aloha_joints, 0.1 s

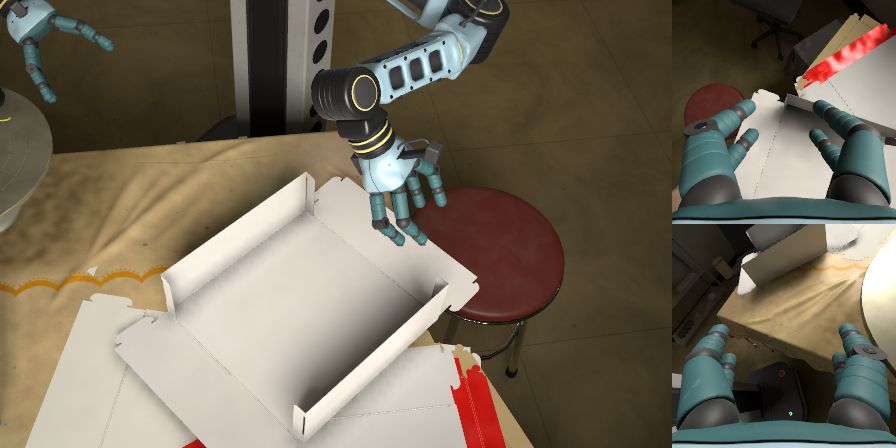R joints 18 34 -22 117 88 -78 68, 408 -42 900, -1 85 -52, 89 -23 -39, 112, tips 19 -66 131, 19 66 131, -19 66 131, -19 -66 131. L joints -16 81 26 105 -132 112 10, 363 605 958, -10 58 -81, 99 17 0, 59, tips 19 38 131, 19 -37 131, -19 -38 131, -19 38 131. Torso joints 628. Camera 1029 861 1849, -52 -31 -80, -57 82 6
[-0.282, 1.408, 0.461, 1.840, -2.306, 1.953, 0.175, 0.53, 0.019, 0.038, 0.131, 0.019, -0.037, 0.131, -0.019, -0.038, 0.131, -0.019, 0.038, 0.131, 0.313, 0.588, -0.377, 2.036, 1.536, -1.358, 1.192, 1.00, 0.019, -0.066, 0.131, 0.019, 0.066, 0.131, -0.019, 0.066, 0.131, -0.019, -0.066, 0.131, 0.628]

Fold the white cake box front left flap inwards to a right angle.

done
